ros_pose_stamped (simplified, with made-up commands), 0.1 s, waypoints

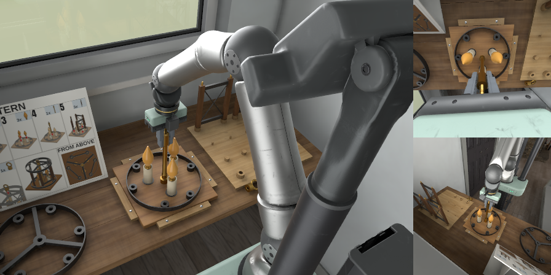R 522 40 958, 0 0 -100, 6 -100 0, 20. Camera -203 416 1719, 60 -44 -67, -51 -85 10
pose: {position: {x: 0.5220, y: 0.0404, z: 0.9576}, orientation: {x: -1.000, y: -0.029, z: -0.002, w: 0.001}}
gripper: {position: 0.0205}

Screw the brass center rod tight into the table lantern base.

pose: {position: {x: 0.5214, y: 0.0404, z: 0.9577}, orientation: {x: -0.917, y: 0.399, z: 0.003, w: 0.001}}
gripper: {position: 0.0005}
